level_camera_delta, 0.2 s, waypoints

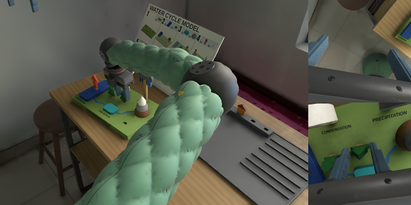R -116 720 934, 10 99 10, 74 0 -67, 37. L -486 439 1113, 0 100 0, 88 0 -47, 110. Camera 776, 0 63 78, 100 0 0

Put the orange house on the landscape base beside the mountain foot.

R501492499500500500500 L500500500500500500500
